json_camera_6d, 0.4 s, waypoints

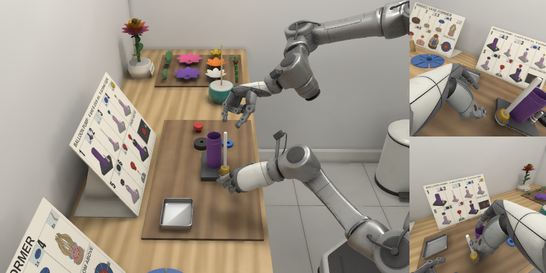R 82 -48 1253, -41 91 5, -75 -37 55, 17, tips 15 28 134, 17 74 135, 7 47 80, -11 43 71. L 73 119 1230, -39 16 91, 85 -32 42, 31, tips 13 -18 134, 17 -83 136, 6 -47 80, -11 -43 71. Base. Camera 906, -2 -82 -58
{"right": {"position": [0.082, -0.048, 1.253], "rotation": [-0.515, -0.187, -0.837, -0.750, -0.374, 0.545], "gripper": 0.017, "thumb": [0.015, 0.028, 0.134], "index": [0.017, 0.074, 0.135], "middle": [0.007, 0.047, 0.080], "ring": [-0.011, 0.043, 0.071]}, "left": {"position": [0.073, 0.119, 1.230], "rotation": [-0.356, -0.934, 0.011, 0.848, -0.318, 0.424], "gripper": 0.031, "thumb": [0.013, -0.018, 0.134], "index": [0.017, -0.083, 0.136], "middle": [0.006, -0.047, 0.080], "ring": [-0.011, -0.043, 0.071]}, "base": [0.000, 0.000, 0.000]}

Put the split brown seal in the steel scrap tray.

{"right": {"position": [0.083, -0.057, 1.252], "rotation": [-0.517, -0.184, -0.836, -0.751, -0.372, 0.546], "gripper": 0.017, "thumb": [0.015, 0.031, 0.134], "index": [0.017, 0.078, 0.136], "middle": [0.006, 0.047, 0.083], "ring": [-0.011, 0.043, 0.072]}, "left": {"position": [0.073, 0.118, 1.230], "rotation": [-0.356, -0.934, 0.011, 0.847, -0.318, 0.425], "gripper": 0.031, "thumb": [0.014, -0.018, 0.134], "index": [0.017, -0.083, 0.136], "middle": [0.006, -0.047, 0.080], "ring": [-0.010, -0.043, 0.072]}, "base": [0.000, 0.000, 0.000]}
